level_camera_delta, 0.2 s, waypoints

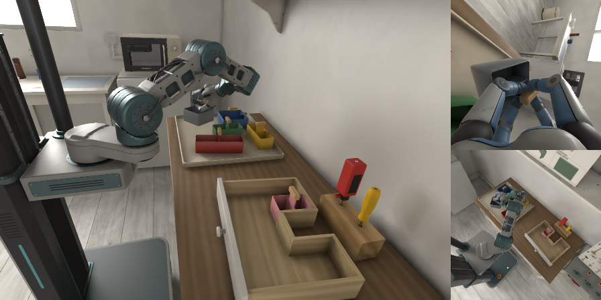R -107 380 1108, -62 57 53, 15 -58 80, 11, tips 0 -10 155, 19 0 156, 0 20 156, -11 0 156. Base. Camera 562, 2 49 87, 100 -5 0

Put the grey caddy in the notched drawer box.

R522481454500516501489t500524483i461500471m500461471r537500469 B500500500
